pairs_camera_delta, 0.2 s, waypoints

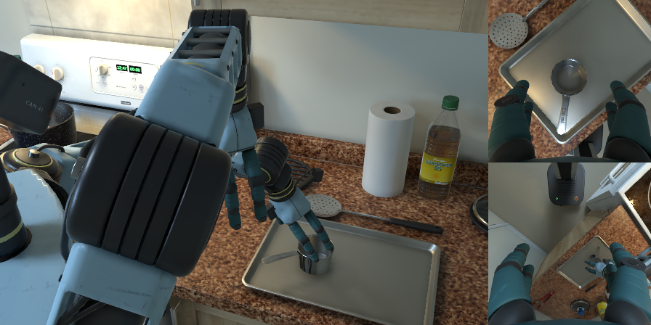R -20 38 711, 4 84 54, -39 -48 79, 112, tips 19 -66 131, 19 66 131, -19 66 131, -19 -66 131. L 124 146 1051, 38 67 63, 45 46 -76, 112, tips 19 66 131, 19 -66 131, -19 -66 131, -19 66 131. Camera 797, -4 -84 -54

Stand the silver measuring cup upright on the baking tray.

R: position x=+0 y=+0 z=+0 rotation rx=+0.1 ry=+0.0 rz=-0.1 | L: position x=-20 y=-22 z=-25 rotation rx=-0.1 ry=-0.3 rz=+0.5 thumb thumb_x=+0 thumb_y=+0 thumb_z=+0 index index_x=+0 index_y=+0 index_z=+0 middle middle_x=+0 middle_y=+0 middle_z=+1 ring ring_x=+0 ring_y=+0 ring_z=+0
